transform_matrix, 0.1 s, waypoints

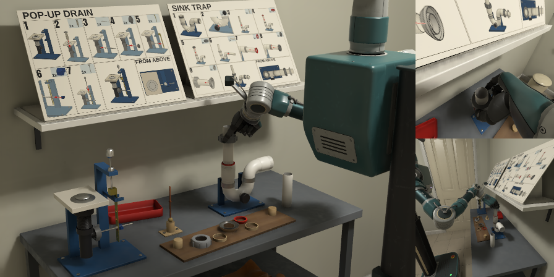R 624 -145 248, 50 28 -82, 48 -88 -1, 31, tips 15 15 124, 15 77 125, 6 45 63, -10 42 56, -22 42 51. Base. Camera -657 998 757, 74 -61 -29, -64 -77 0
matrix: 0.723 0.476 0.501 0.624 0.382 -0.879 0.285 -0.145 0.576 -0.014 -0.817 0.248; gripper: 0.031; thumb: 0.015 0.015 0.124; index: 0.015 0.077 0.125; middle: 0.006 0.045 0.063; ring: -0.010 0.042 0.056; little: -0.022 0.042 0.051
base: 0.000 0.000 0.000

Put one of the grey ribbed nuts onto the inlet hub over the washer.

matrix: 0.512 0.785 0.349 0.624 0.634 -0.619 0.464 -0.144 0.580 -0.016 -0.814 0.215; gripper: 0.015; thumb: 0.016 0.031 0.121; index: 0.016 0.061 0.123; middle: 0.006 0.045 0.064; ring: -0.010 0.043 0.056; little: -0.021 0.041 0.051
